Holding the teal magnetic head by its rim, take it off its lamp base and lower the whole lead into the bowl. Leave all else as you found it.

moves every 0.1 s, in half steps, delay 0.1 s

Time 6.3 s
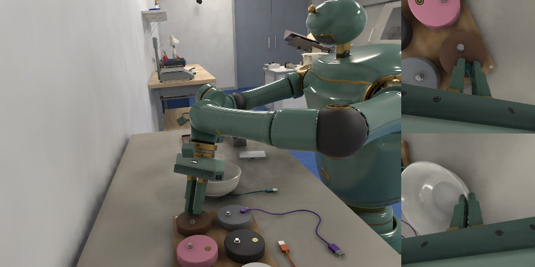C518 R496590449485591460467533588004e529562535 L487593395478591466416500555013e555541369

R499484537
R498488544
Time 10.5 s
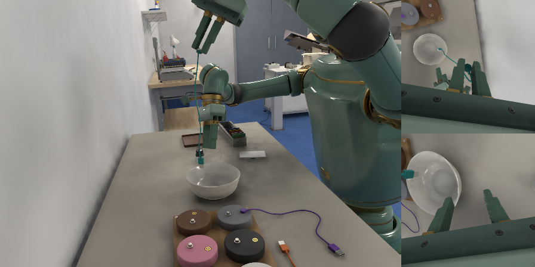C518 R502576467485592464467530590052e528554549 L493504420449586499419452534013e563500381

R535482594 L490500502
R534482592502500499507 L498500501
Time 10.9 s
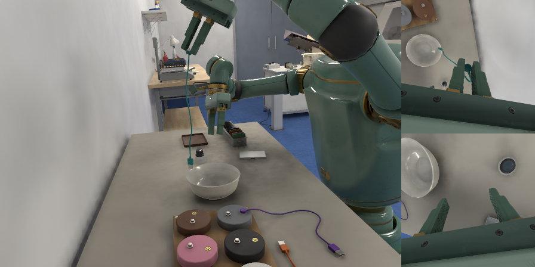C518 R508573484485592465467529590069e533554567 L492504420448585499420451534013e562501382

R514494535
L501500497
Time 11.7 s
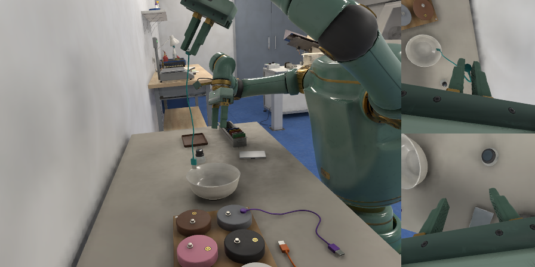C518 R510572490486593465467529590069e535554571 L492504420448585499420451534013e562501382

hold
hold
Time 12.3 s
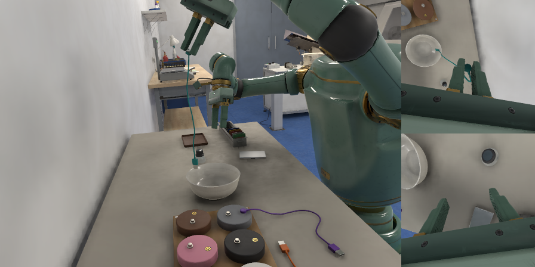C518 R510572490486593465467529590069e535554571 L492504420448585499420451534013e562501382

hold
hold
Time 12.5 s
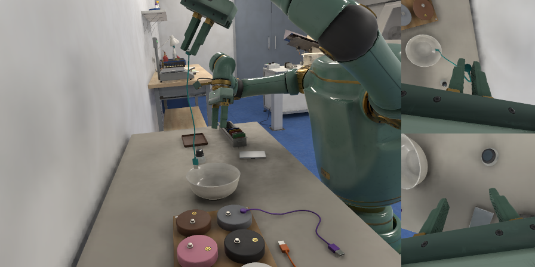C518 R510572490486593465467529590069e535554571 L492504420448585499420451534013e562501382

L503522501500498500500
L504550500502496499500
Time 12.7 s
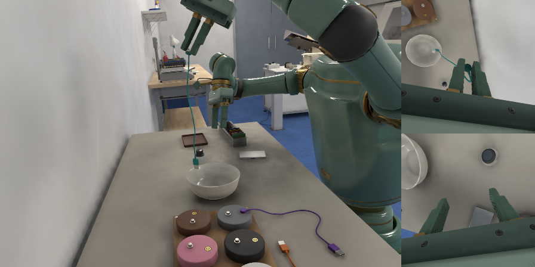C518 R510572490486593465467529590069e535554571 L492506420448585499419451534013e562502381

L506572498503498497500
L509582496502500495500
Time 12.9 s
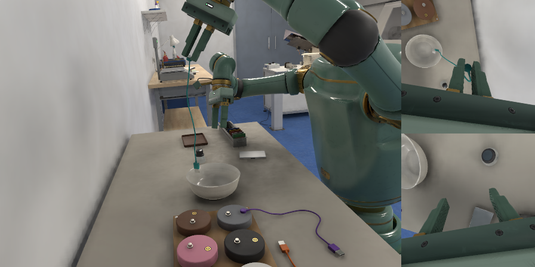C518 R510572490486593465467529590069e535554571 L492512420448585499419451533013e561507377

L512586497500500494500
L514582499500502494500
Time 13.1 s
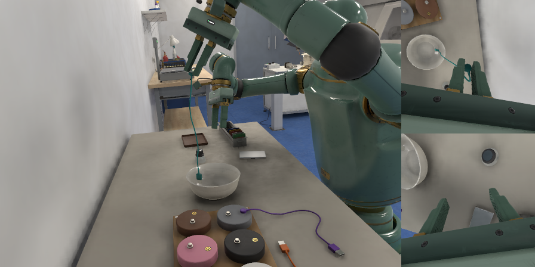C518 R510572490486593465467529590069e535554571 L493523420450587499418453532013e561512373

L514576499496508495500
L514572499491514495500
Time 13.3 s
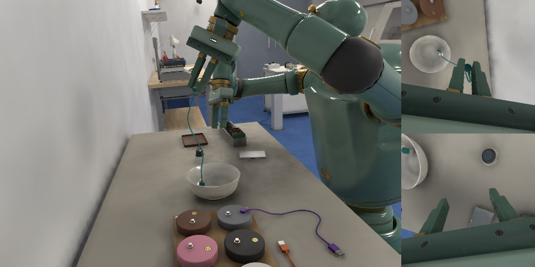C518 R510572490486593465467529590069e535554571 L495532420452588499418455535013e561517370

L512566497487522494500
L510560498485530495500
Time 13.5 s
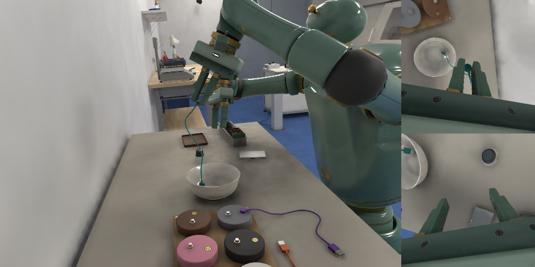C518 R510572490486593465467529590069e535554571 L496538420453588499419458541013e561521368

L508554499481540497500
L508550499477546496500
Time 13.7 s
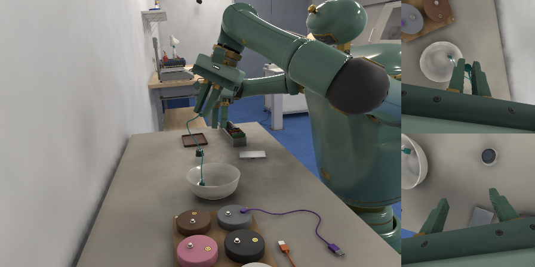C518 R510572490486593465467529590069e535554571 L496544420454589499424462553013e561524366

L504546500473554496500
L503542501471562496500
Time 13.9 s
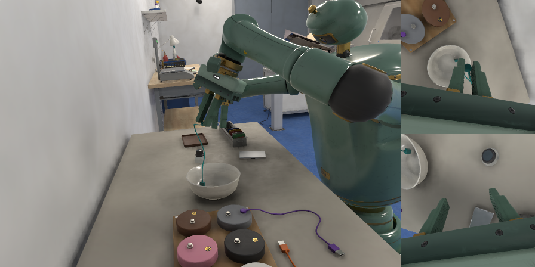C518 R510572490486593465467529590069e535554571 L497551419456590499439471574013e562525365

L503538501467570498500
L501536502464576497500
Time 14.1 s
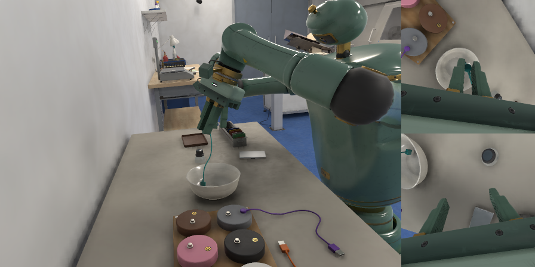C518 R510572490486593465467529590069e535554571 L497554420457590499454479586013e562526365

L500532504463580497500
L498530505463580497500
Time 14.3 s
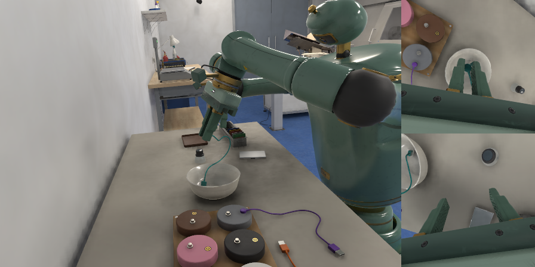C518 R510572490486593465467529590069e535554571 L497558420458591499481492598013e562526365

L500530504464580497500
L500528506464582497500
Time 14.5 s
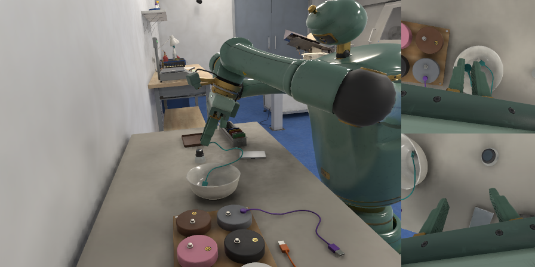C518 R510572490486593465467529590069e535554571 L497563421459591499519510598013e562525365

L498528507464580497500
L498528507464580497500
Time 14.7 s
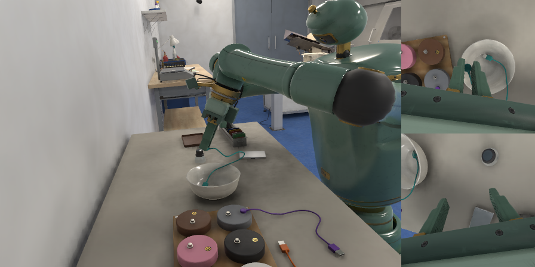C518 R510572490486593465467529590069e535554571 L496565421459591499541519589013e562525365

L500526506467580498500
L500528506467582498500
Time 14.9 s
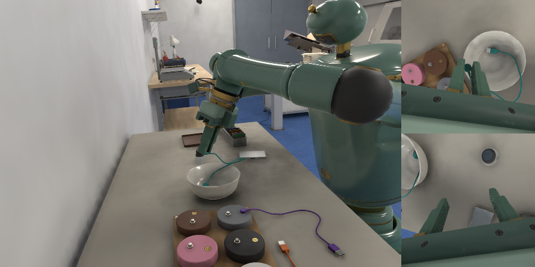C518 R510572490486593465467529590069e535554571 L496568422460592499565529570013e561525366

L500528506467580498500
L503528507467580498500
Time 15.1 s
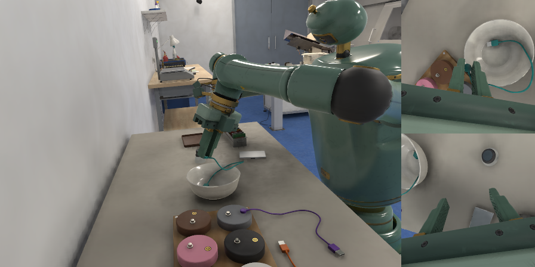C518 R510572490486593465467529590069e535554571 L496572423461592499586537536013e561525366

L503528507467580498500
L503528507467580498500
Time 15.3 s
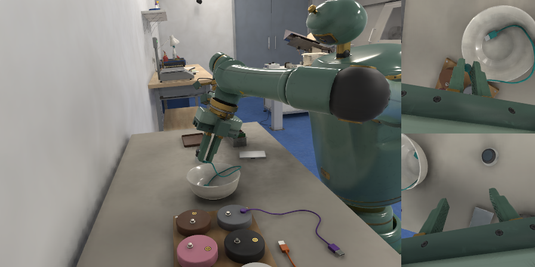C518 R510572490486593465467529590069e535554571 L496575423462592499592538513013e561524367

L501528508469578497500
L502530510471576496500
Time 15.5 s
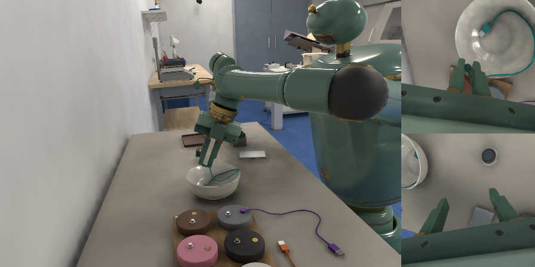C518 R510572490486593465467529590069e535554571 L496579424463593499589536473013e560524368

L501532513471576496500
L500532515471576496500
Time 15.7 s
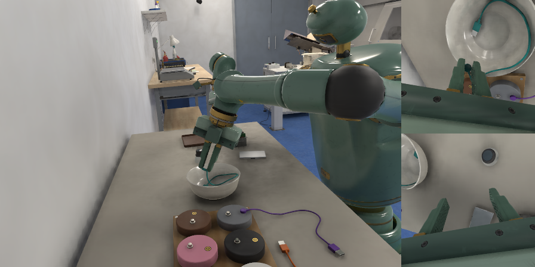C518 R510572490486593465467529590069e535554571 L496581425464593499582532452013e559524369

L498532518471572498500
L499534520472572500500
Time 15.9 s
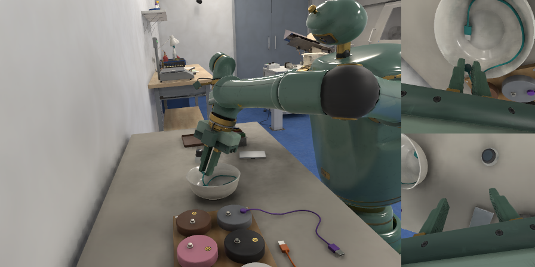C518 R510572490486593465467529590069e535554571 L496585427465594499565524428013e557524371

L502534523474570499500
L504532526476568499500
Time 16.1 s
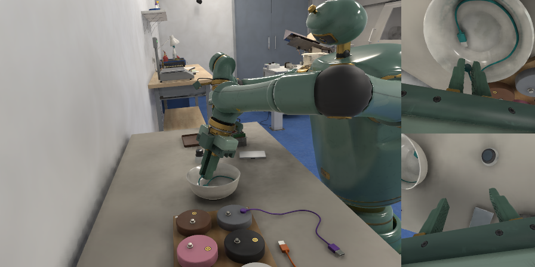C518 R510572490486593465467529590069e535554571 L495589429464593499543515411013e556524373

L506530526477564501500
L508528525478556500500
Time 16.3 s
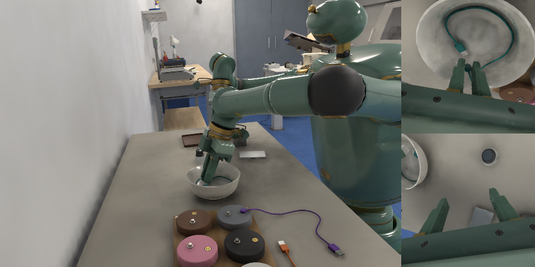C518 R510572490486593465467529590069e535554571 L496594433465593499514505401013e554524375

L509522522483546500500
L509516518487534501500
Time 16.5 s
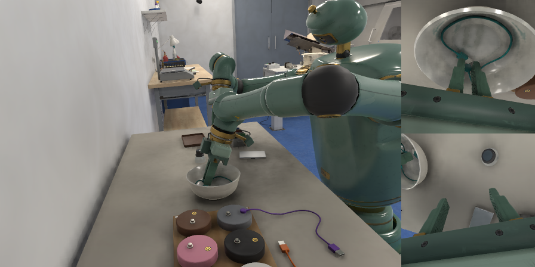C518 R510572490486593465467529590069e535554571 L496596435465594499500499400013e553524377

L508508510494518500500
L503502503
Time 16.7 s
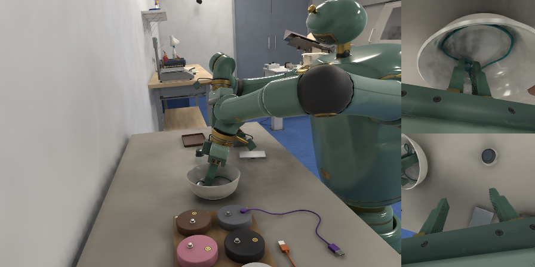C518 R510572490486593465467529590069e535554571 L497597437464593499488495401013e552524378

hold
L502500499500500500500
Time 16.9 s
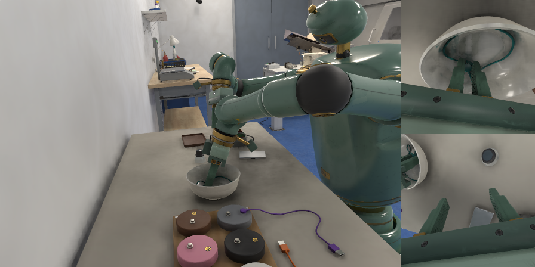C518 R510572490486593465467529590069e535554571 L497597437464593499488495401013e552524378

L502500499500500500511
hold
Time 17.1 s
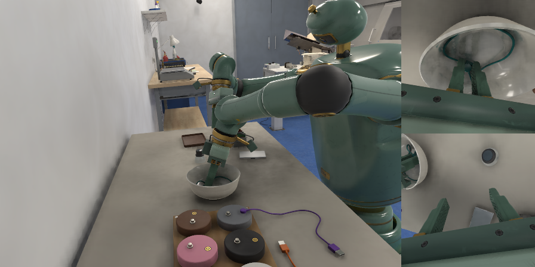C518 R510572490486593465467529590069e535554571 L497598437464593499488495401015e552524378

L500498500
hold
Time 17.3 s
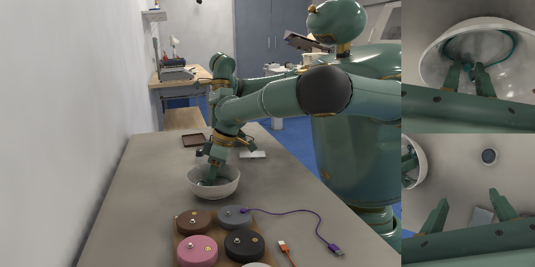C518 R510572490486593465467529590069e535554571 L497598437464593499488495401024e552524378

L503494501
L506476500
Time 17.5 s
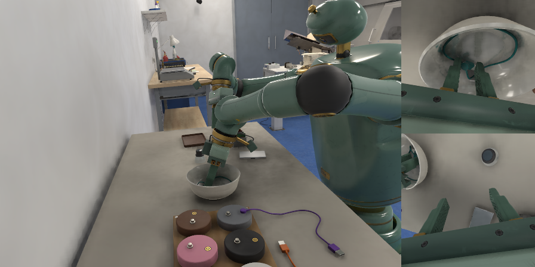C518 R510572490486593465467529590069e535554571 L497597437464593499488495401024e552524378

L511454500500500500508
L515438500
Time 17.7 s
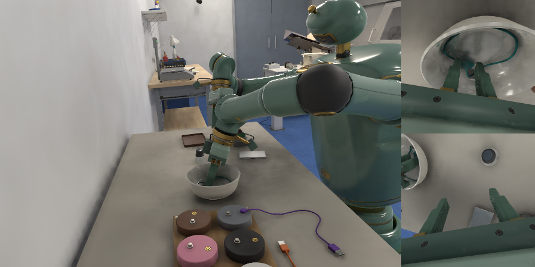C518 R510572490486593465467529590069e535554571 L498593437464593499488495401030e553522378

L522428500500500500523
L528414500
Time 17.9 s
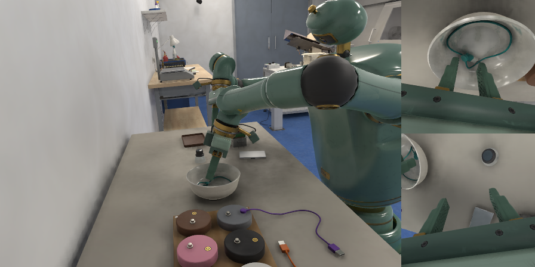C518 R510572490486593465467529590069e535554571 L500587437464593500488495401045e556517377

L534402500499500498516
L534406500
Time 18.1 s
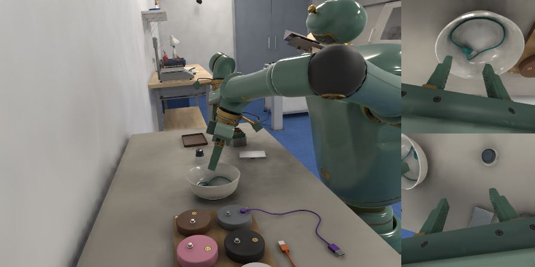C518 R510572490486593465467529590069e535554571 L504575437464593500488495401070e559512376

L530422501
L519456499
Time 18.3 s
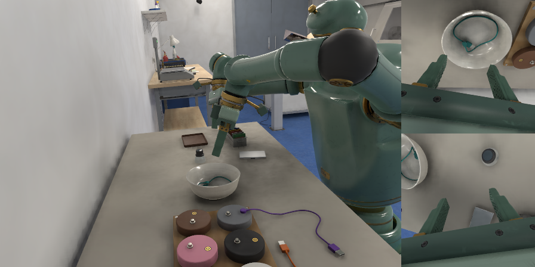C518 R510572490486593465467529590069e535554571 L506568437464593500488495401070e562507375

L506484500
hold
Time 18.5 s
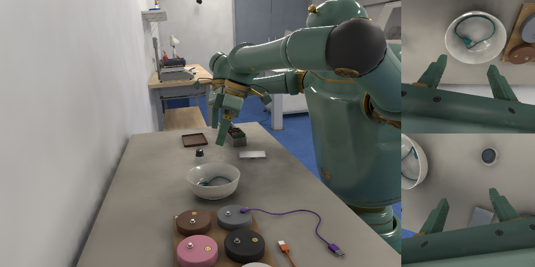C518 R510572490486593465467529590069e535554571 L508564437465594499488495401070e563507375

hold
hold
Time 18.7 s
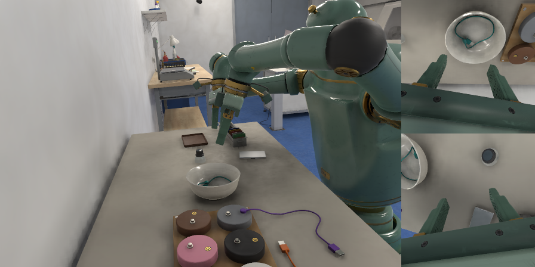C518 R510572490486593465467529590069e535554571 L508564437465594499488495401070e563507375

hold
hold
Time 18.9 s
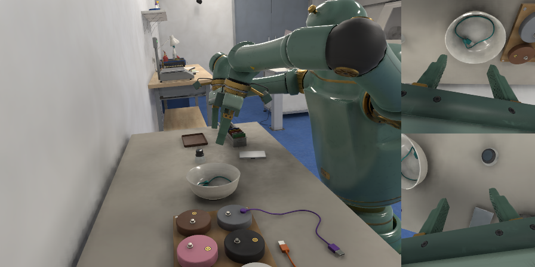C518 R510572490486593465467529590069e535554571 L508564437465594499488495401070e563506375

hold
hold
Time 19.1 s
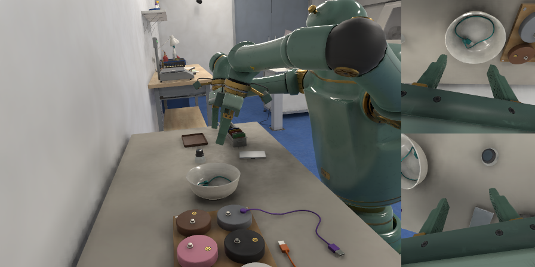C518 R510572490486593465467529590069e535554571 L508564437465594499488495401070e563507375

hold
hold
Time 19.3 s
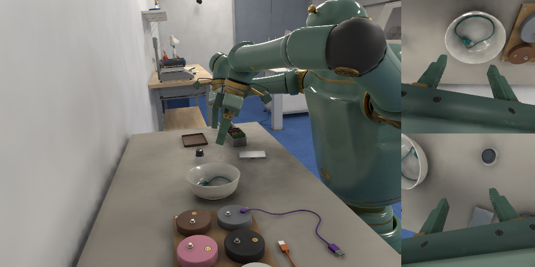C518 R510572490486593465467529590069e535554571 L508564437465594499488495401070e563507375

hold
hold
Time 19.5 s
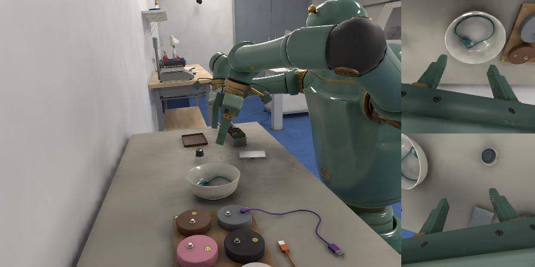C518 R510572490486593465467529590069e535554571 L508564437465594499488495401070e563507375

hold
hold
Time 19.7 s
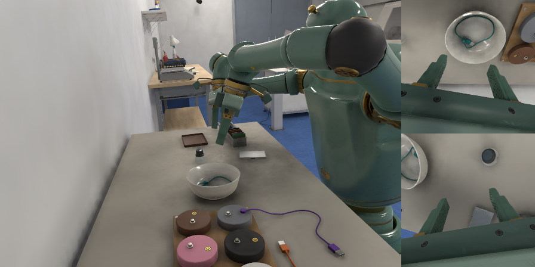C518 R510572490486593465467529590069e535554571 L508564437465594499488495401070e563507375

hold
hold
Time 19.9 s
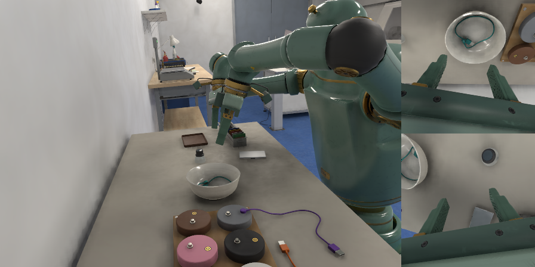C518 R510572490486593465467529590069e535554571 L508564437465594499488495401070e563507375

hold
hold
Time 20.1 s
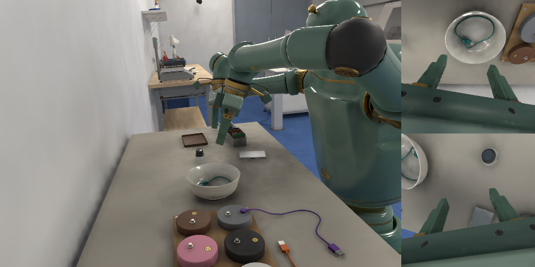C518 R510572490486593465467529590069e535554571 L508564437465594499488495401070e563507375

hold
hold
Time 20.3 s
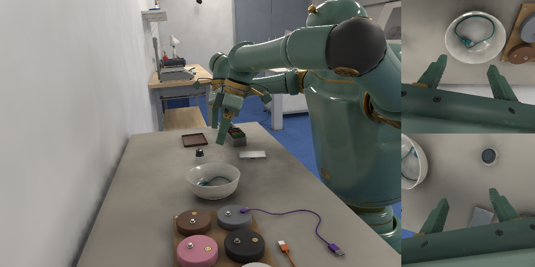C518 R510572490486593465467529590069e535554571 L508564437465594499488495401070e563507375

hold
hold
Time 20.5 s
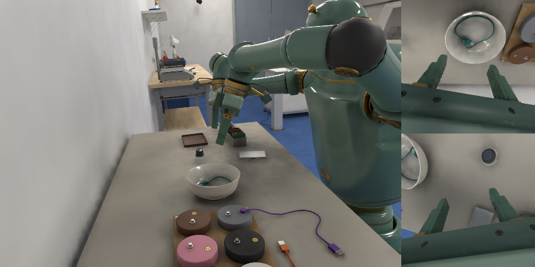C518 R510572490486593465467529590069e535554571 L508564437465594499488495401070e563507375

hold
hold
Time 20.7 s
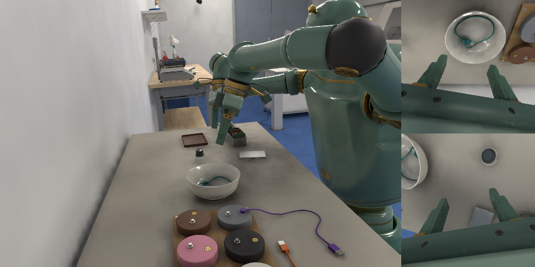C518 R510572490486593465467529590069e535554571 L508564437465594499488495401070e563507375

done
